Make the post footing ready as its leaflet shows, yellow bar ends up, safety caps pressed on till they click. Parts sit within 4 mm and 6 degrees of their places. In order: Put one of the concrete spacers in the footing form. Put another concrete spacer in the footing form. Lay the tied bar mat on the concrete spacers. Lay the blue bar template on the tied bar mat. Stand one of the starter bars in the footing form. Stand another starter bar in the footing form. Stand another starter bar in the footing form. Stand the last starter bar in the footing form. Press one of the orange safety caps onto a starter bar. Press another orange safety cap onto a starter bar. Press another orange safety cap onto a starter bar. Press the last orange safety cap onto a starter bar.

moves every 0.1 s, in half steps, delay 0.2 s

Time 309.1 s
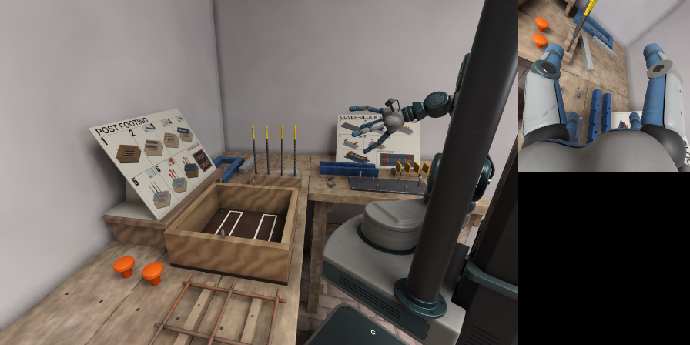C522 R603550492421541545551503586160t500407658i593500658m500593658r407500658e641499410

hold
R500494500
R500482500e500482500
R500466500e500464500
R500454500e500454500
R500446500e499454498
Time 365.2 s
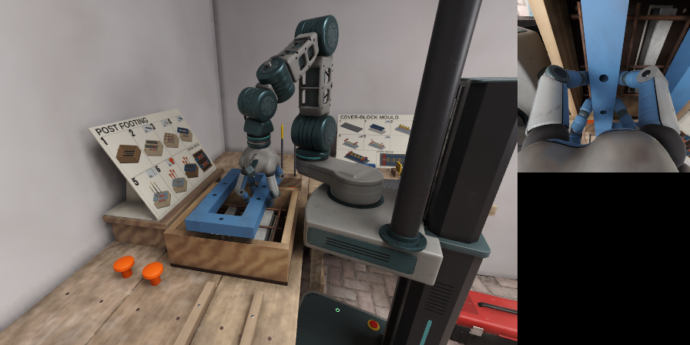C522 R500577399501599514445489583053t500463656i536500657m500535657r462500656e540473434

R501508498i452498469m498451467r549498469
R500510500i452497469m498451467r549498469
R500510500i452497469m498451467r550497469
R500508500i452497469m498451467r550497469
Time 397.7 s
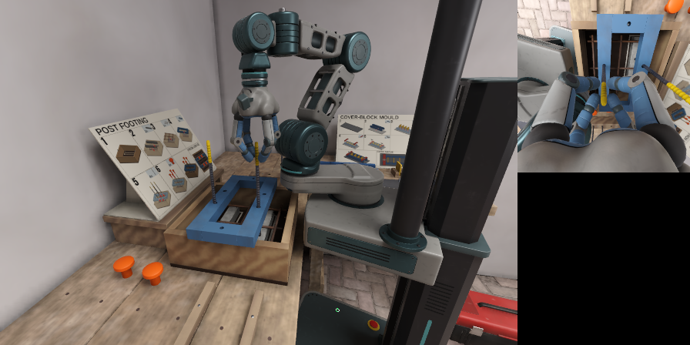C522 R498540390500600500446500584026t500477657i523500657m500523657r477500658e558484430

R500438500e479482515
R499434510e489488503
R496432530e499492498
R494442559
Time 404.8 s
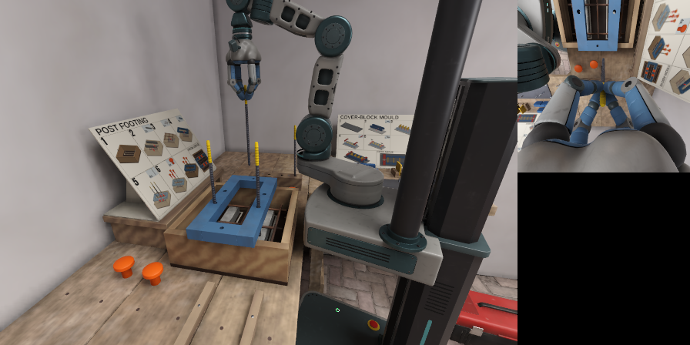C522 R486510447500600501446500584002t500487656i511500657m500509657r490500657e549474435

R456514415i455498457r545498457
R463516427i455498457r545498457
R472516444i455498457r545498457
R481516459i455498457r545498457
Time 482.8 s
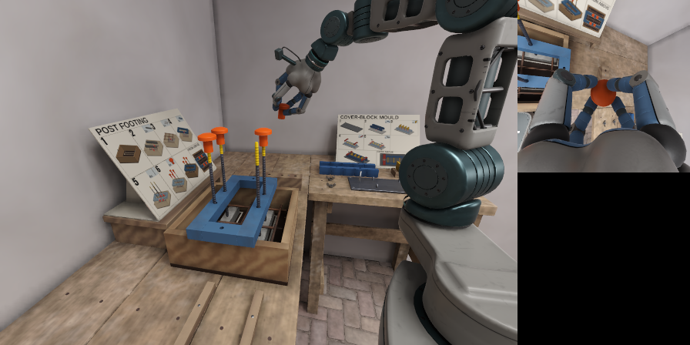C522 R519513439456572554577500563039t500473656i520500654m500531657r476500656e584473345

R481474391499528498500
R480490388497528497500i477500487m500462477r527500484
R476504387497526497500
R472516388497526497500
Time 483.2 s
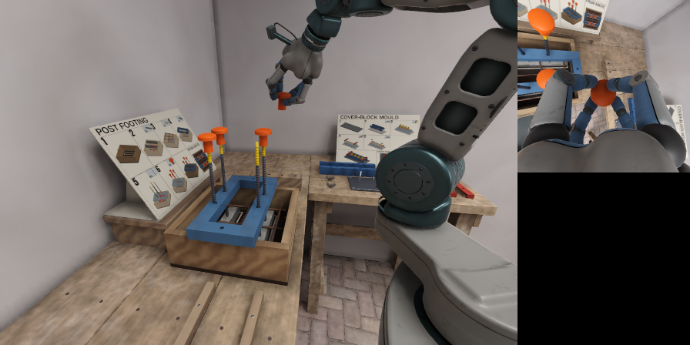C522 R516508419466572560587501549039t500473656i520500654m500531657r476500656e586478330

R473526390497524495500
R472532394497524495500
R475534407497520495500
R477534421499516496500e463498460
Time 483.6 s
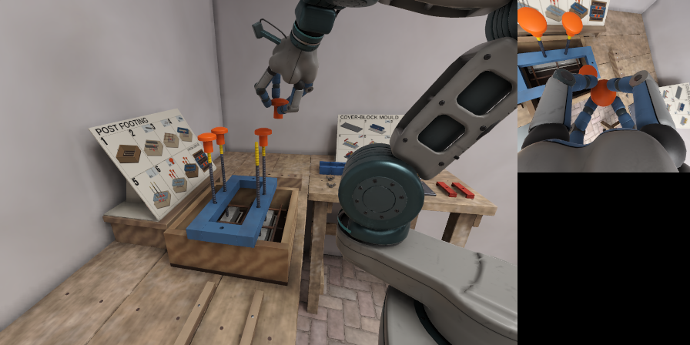C522 R511514394478574564595501531039t500473656i520500654m500531657r476500656e578483321

R484532441499512498500e470498458
R485526456499508498500e478496462
R492516479499504498500e485496479
hold
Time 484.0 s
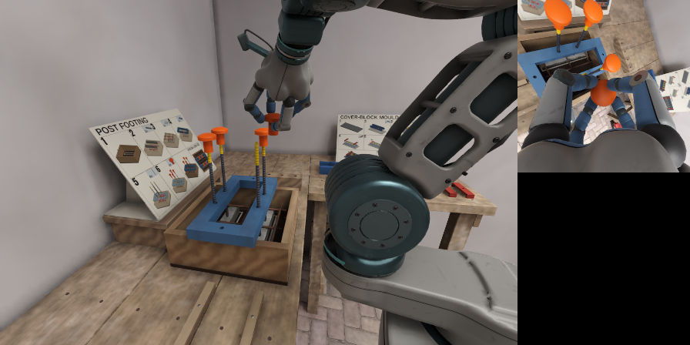C522 R508520383484574565597500524039t500473656i520500654m500531657r476500656e573484313

hold
hold
hold
R482502512
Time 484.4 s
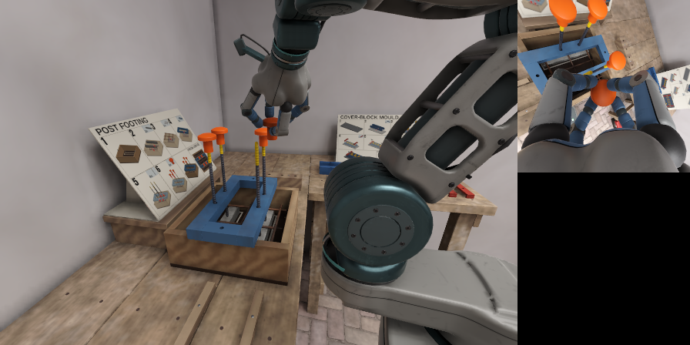C522 R508520382485575565597500523039t500473656i520500654m500531657r476500656e572483312

R464502523499500502500
R454506529m500461476
R459510528
R475520516
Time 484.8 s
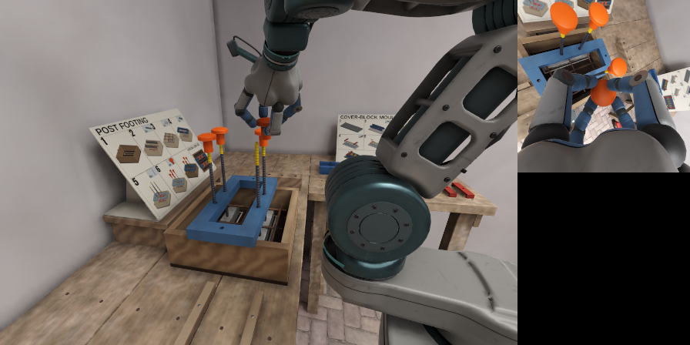C522 R501521386484575564597500523039t500473656i520500654m500531657r476500656e568480315

R488526507
R498520499
hold
hold
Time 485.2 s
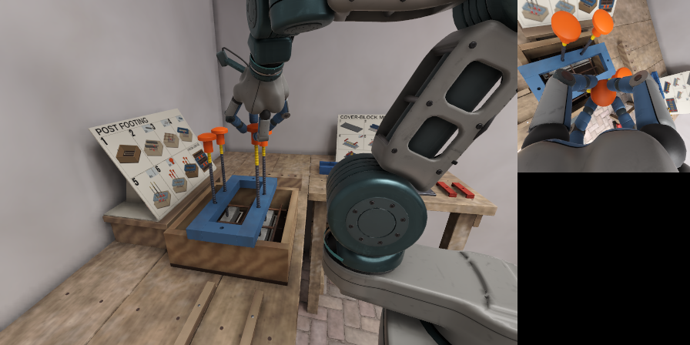C522 R498525388484575565597500523039t500473656i520500654m500531657r476500656e566479317

hold
R500510500
R499520502
R501524502
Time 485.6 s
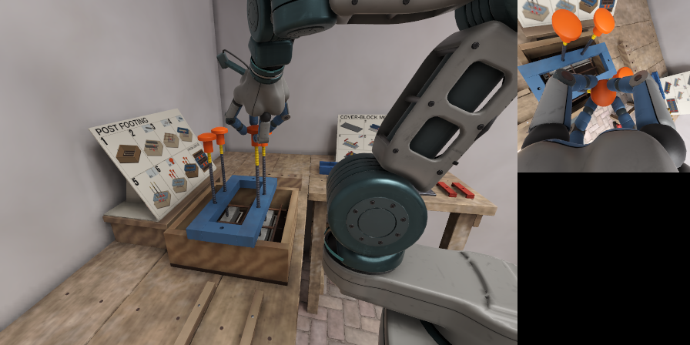C522 R498526388484575565597501523039t500473656i520500654m500531657r476500656e567479317

R502522501
R502520501i478501488r527501485
R501520498
R501522498
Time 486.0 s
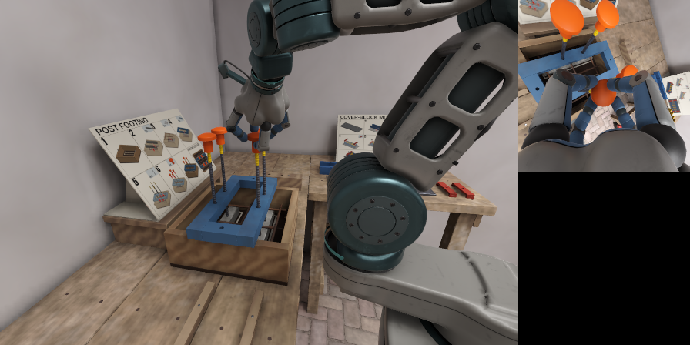C522 R498530389484574565597501523039t500473656i521500654m500531657r476500655e568480317

R500524500500500500500
R499522502i473500482m500463479r530500481
R499522502
Rt500525487i471500481m500462478r531500480
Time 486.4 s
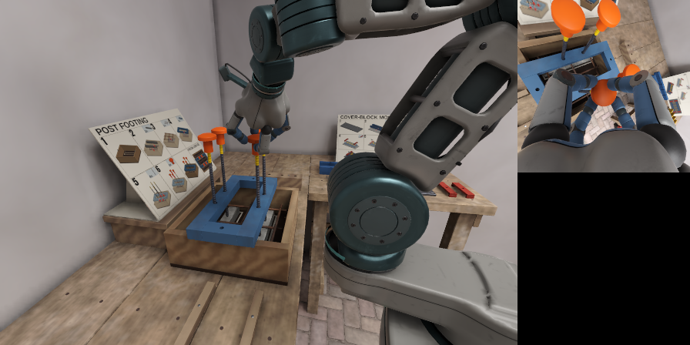C522 R498531388483574566597502523039t500472656i521500654m500531657r477500655e568480317

Rt500526486i470500480m500461476r532500479
Ri468500479m500459475r534500478
R499514504t500514494i483500491m500478490r518500491
R498500506t500499500i501500500m500501500r499500500
R498492506t500498500i502500500m500502500r498500500
Rt500496500i504500500m500504500r496500500
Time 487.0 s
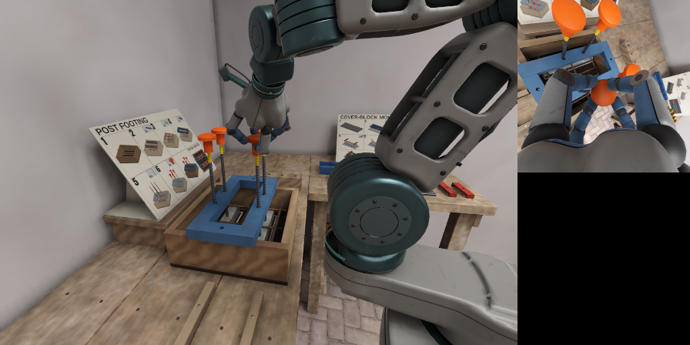C522 R498531388483574565597501523040t500472656i521500654m500532657r476500655e568480317

Rt500490500i513500501m500509500r489500501
Rt500489500i515500502m500510500r485500501
Rt500492501i513500503m500505500r488500502
Ri508500502
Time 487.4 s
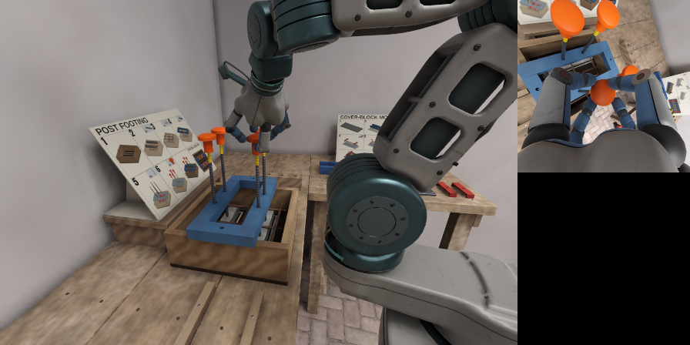C522 R498530389484574565597501523055t500464657i529500655m500538657r468500656e568480317

Rr498500501
Ri503500501
hold
hold
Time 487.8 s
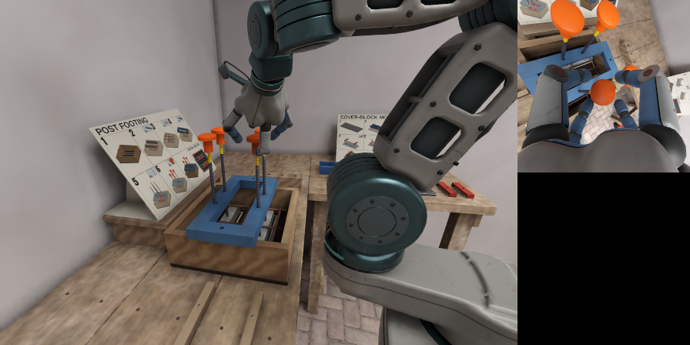C522 R498530389484574565597501523064t500459657i540500657m500542657r459500657e568480317

R503484488
R507470475
R508460465
R508454465
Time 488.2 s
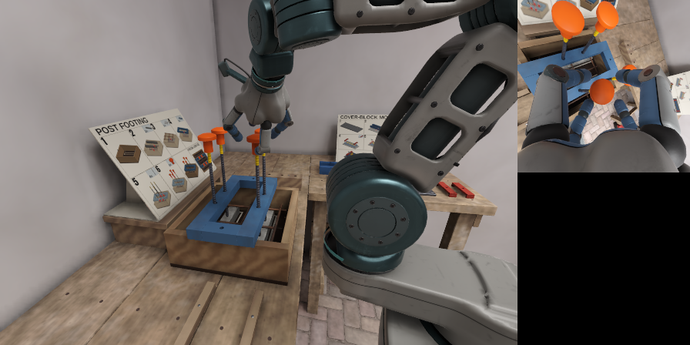C522 R499527386483574565597501523063t500459657i541500658m500542657r459500657e568480316

R504440480508500502500
R498428499516500502500e483494472
R493426525522502504500e479492477
R487432544524502505500
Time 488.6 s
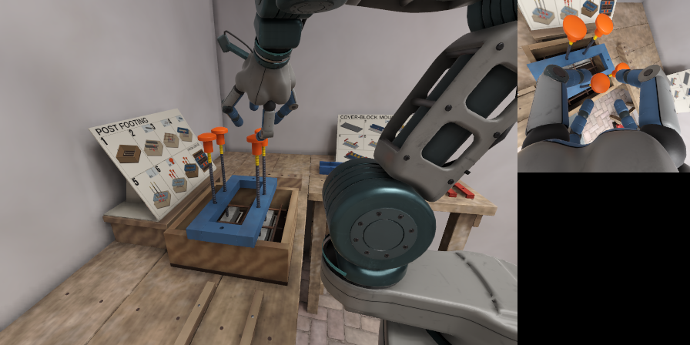C522 R499513383482569570597501524063t500459657i541500658m500542657r459500657e567480311

R488442551522500504500
R491452545517500505500
R495460532
R496468522506500502500
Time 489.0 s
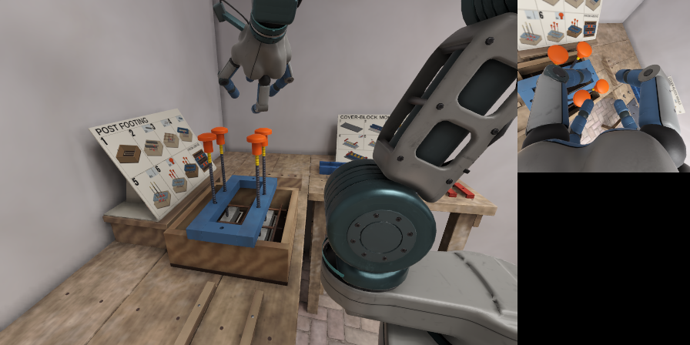C522 R497502391480560578597501523063t500459657i541500658m500542657r459500657e563479311

R496482513
hold
hold
hold
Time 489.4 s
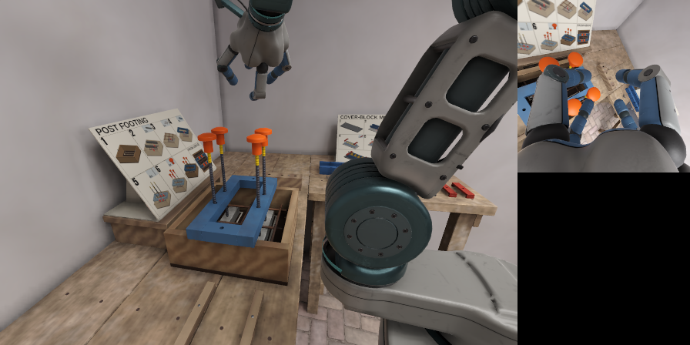C522 R497498395480558579597501523063t500459657i541500658m500542657r459500657e561478312

hold
hold
hold
hold
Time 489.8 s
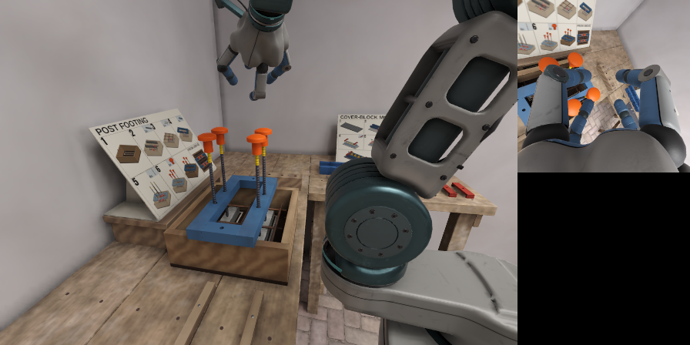C522 R497498394480557579597501523063t500459657i541500658m500542657r459500657e562478312

hold
hold
hold
hold
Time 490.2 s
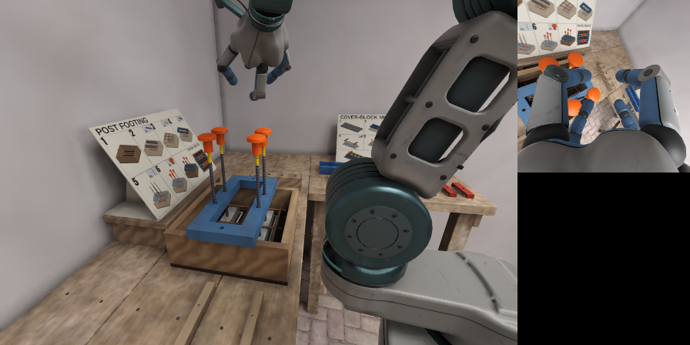C522 R497498394480557579597501523063t500459657i541500658m500542657r459500657e562478312

done
